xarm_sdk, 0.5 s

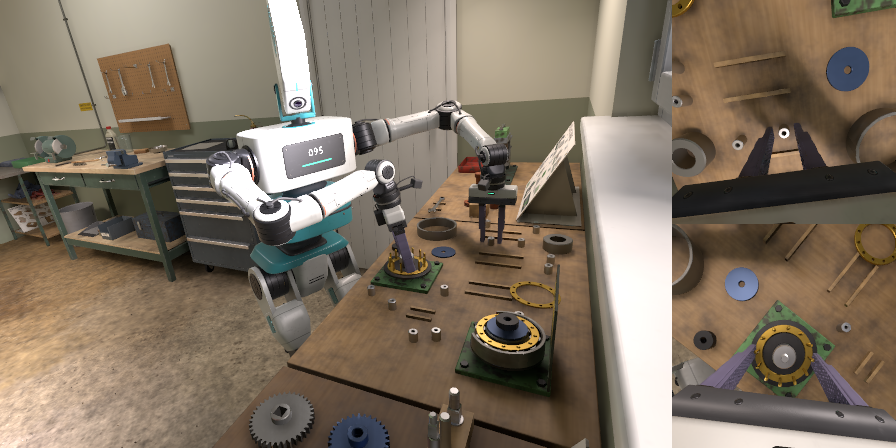R 397 96 854, 11 18 -98, 85 -53 0, 102. L 444 405 823, 0 0 -100, -89 -46 0, 38. Base. Camera 1135 -564 1363, -80 48 -36, 56 82 -12
right.set_servo_cartesian([396.7, 95.9, 854.2, -179.8, -12.0, 57.7])
right.set_gripper_position(678)
left.set_servo_cartesian([444.0, 404.5, 823.2, 179.8, -0.2, -62.7])
left.set_gripper_position(249)
base.move(0.0, 0.0, 0.0)

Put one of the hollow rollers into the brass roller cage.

right.set_servo_cartesian([396.7, 95.9, 853.4, -180.0, -11.7, 57.7])
right.set_gripper_position(758)
left.set_servo_cartesian([444.1, 404.6, 823.1, 179.8, -0.2, -62.7])
left.set_gripper_position(0)
